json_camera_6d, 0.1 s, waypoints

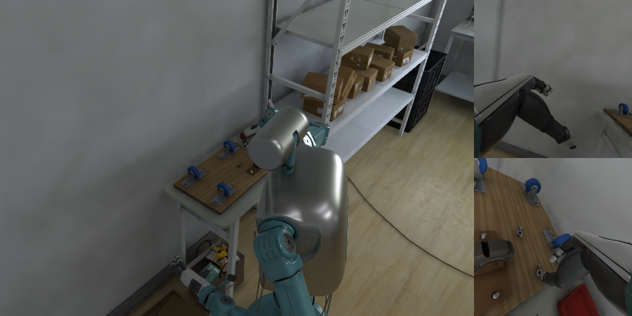R 72 -60 2049, -1 78 63, -99 -7 7, 16, tips 15 25 124, 15 69 125, 7 44 70. L -156 374 1374, -12 -19 98, 91 37 18, 96, tips 15 12 123, 21 -106 124, 4 -106 125. Base. Camera 1316, 0 -78 -63
{"right": {"position": [0.072, -0.060, 2.049], "rotation": [-0.100, 0.622, -0.776, -0.995, -0.068, 0.073], "gripper": 0.016, "thumb": [0.015, 0.025, 0.124], "index": [0.015, 0.069, 0.125], "middle": [0.007, 0.044, 0.070]}, "left": {"position": [-0.156, 0.374, 1.374], "rotation": [0.393, -0.911, -0.128, 0.912, 0.368, 0.181], "gripper": 0.096, "thumb": [0.015, 0.012, 0.123], "index": [0.021, -0.106, 0.124], "middle": [0.004, -0.106, 0.125]}, "base": [0.000, 0.000, 0.000]}

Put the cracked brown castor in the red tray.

{"right": {"position": [0.074, -0.083, 2.024], "rotation": [-0.279, 0.563, -0.778, -0.960, -0.179, 0.215], "gripper": 0.023, "thumb": [0.015, 0.021, 0.124], "index": [0.015, 0.073, 0.125], "middle": [0.006, 0.045, 0.071]}, "left": {"position": [-0.156, 0.374, 1.374], "rotation": [0.393, -0.911, -0.128, 0.912, 0.368, 0.181], "gripper": 0.096, "thumb": [0.015, 0.012, 0.123], "index": [0.021, -0.106, 0.124], "middle": [0.004, -0.106, 0.125]}, "base": [0.000, -0.001, 0.000]}
